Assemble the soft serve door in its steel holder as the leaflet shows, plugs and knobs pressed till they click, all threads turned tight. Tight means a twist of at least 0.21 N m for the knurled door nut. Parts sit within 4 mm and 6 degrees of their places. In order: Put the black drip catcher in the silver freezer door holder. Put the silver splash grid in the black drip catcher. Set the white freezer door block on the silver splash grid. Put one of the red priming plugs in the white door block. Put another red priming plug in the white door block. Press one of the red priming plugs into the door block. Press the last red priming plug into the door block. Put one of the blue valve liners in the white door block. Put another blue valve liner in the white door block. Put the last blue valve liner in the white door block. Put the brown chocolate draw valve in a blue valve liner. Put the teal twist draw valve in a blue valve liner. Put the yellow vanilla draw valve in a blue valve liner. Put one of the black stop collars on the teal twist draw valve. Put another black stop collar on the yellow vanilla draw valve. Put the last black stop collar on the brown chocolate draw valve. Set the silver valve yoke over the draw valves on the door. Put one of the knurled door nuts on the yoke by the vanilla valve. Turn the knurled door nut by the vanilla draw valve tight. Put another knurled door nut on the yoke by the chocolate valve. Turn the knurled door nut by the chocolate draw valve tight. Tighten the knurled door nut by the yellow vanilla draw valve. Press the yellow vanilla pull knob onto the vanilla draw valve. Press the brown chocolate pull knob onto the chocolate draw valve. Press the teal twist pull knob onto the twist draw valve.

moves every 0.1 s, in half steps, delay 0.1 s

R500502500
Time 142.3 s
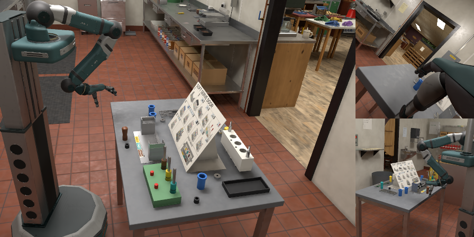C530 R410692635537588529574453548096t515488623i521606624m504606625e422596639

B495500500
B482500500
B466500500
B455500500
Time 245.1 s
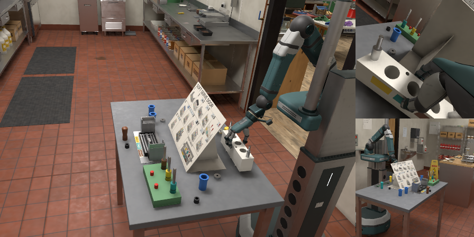C530 R584699550502600491403500477052t515513624i520579625m504580625e634563574

R497412519500504502500
R490394536500508502500
R487384553500514500500
R483380564500516500500
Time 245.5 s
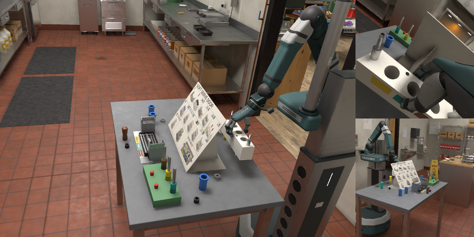C530 R582683554501600490402499480052t515513624i520579625m504580625e646552580

R481380568500516502500
R481392564500516502500
R483408556500514502500
R489434540502510500500
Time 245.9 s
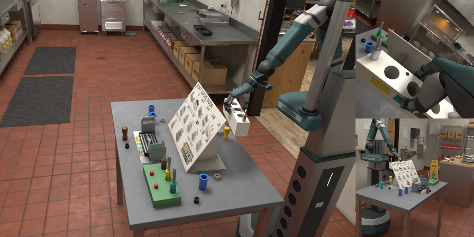C530 R578660567499599490400498492052t515513624i520579625m504580625e665543590

R493456528
hold
R499490506
hold
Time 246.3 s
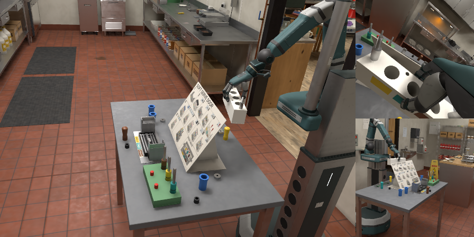C530 R577651572499600491400499497052t515513624i520579625m504580625e671541592

hold
hold
B494500500
B484500499
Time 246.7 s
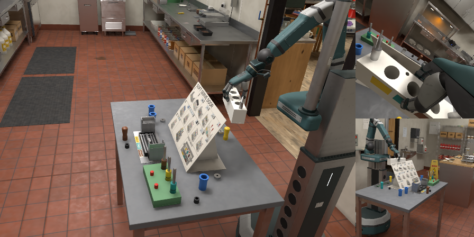C530 R576651573499600491400499497052t515513624i520579625m504580625e671541592

B472500498
B461500497
B451500497
B443500496
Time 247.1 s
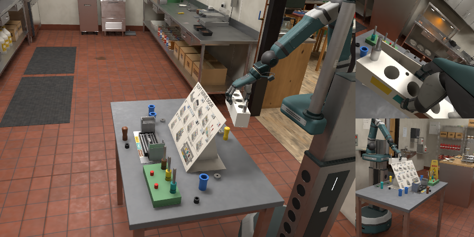C530 R580651563499600491400499497052t515513624i520579625m504580625e675541582

B438500496
B434500496
B432500496
B433501496
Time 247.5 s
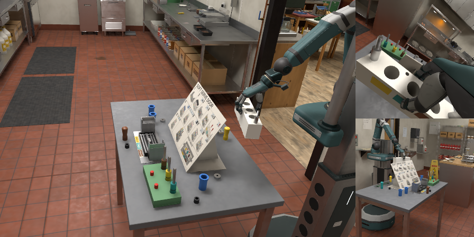C530 R587651539499600491400499498052t515513624i520579625m504580625e683541558

B436501496
B442500498
Ri500470492m500485496 B449500499
B458500498
